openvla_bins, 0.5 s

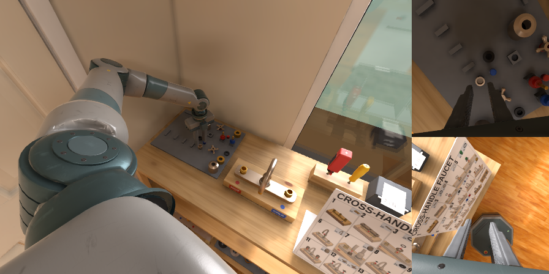R 488 274 300, 0 66 75, -21 73 -65, 40. L -27 21 974, 0 66 75, 85 -40 35, 32. Base. Head 47 48. Camera 815, 0 -67 -75

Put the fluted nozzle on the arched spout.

128 128 128 128 128 128 79 128 140 142 127 148 150 64 128 128 128 128 128
